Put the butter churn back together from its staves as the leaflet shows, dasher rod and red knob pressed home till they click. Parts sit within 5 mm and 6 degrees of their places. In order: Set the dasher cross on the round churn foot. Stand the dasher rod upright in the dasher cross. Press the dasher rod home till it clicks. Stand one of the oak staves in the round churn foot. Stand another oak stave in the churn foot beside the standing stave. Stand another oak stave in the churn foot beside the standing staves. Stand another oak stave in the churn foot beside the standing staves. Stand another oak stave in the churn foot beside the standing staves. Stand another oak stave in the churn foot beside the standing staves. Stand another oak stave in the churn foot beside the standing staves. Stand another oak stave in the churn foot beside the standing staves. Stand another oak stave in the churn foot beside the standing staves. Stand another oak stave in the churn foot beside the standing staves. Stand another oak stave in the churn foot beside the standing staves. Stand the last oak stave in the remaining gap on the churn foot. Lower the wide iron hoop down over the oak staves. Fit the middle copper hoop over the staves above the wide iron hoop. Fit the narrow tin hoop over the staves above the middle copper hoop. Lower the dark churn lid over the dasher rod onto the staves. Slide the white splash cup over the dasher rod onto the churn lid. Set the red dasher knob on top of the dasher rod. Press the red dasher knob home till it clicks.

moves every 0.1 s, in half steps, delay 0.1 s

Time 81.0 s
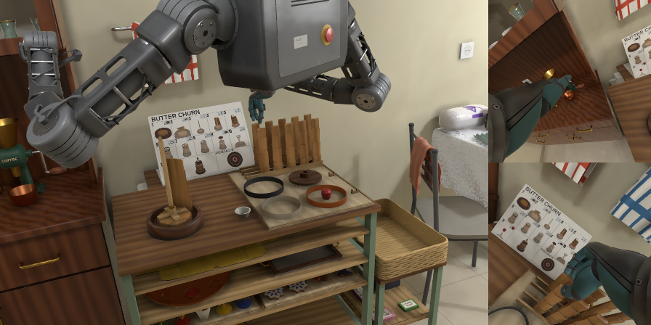C523 R504625654496600507461492592024t515528625i523566626m506566626r490540566e593588580 L362576538500600500562500422027t555396574i526357597m504350606r483358601e410563443

R512504512499514498500
R503502501
hold
hold
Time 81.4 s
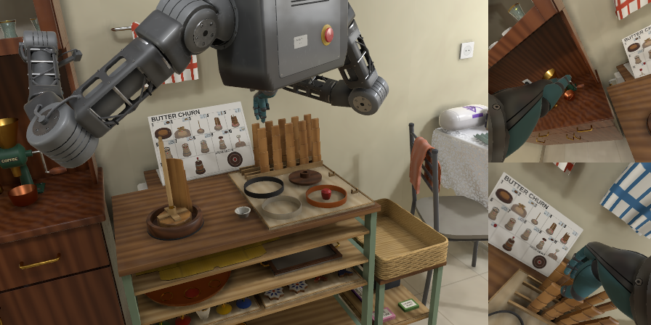C523 R506625656497600507469492595024t515528625i523566626m506566626r490540566e590590578 L362576538500600500562500422027t555396574i526357597m504350606r483358601e410563443

hold
R497524497
R494544496
R494556496500498500500
R497552499
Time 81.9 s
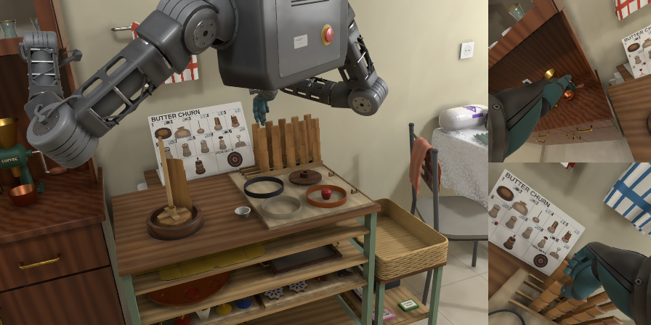C523 R506628656497600507469492595024t515528625i523566626m506566626r490540566e590591577 L362576539500600500562500422027t555396574i526357597m504350606r483358601e410563443

R500544500
R502532499
R500518500
hold
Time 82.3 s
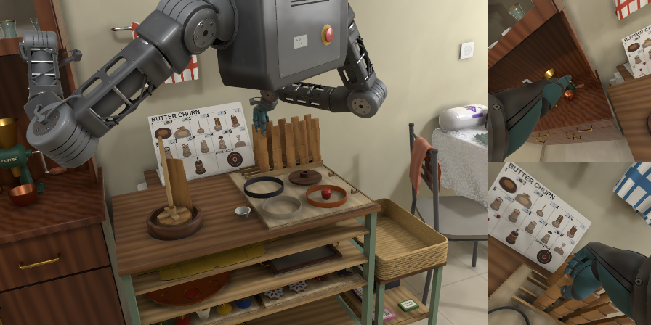C523 R505638656497600507468492595024t515528625i523566626m506566626r490540566e589592575 L362576538500600500562500422027t555396574i526357597m504350606r483358601e410563443

hold
hold
Rt500506500i500494500m500494500
hold
Rt500506500i500494500m500494500
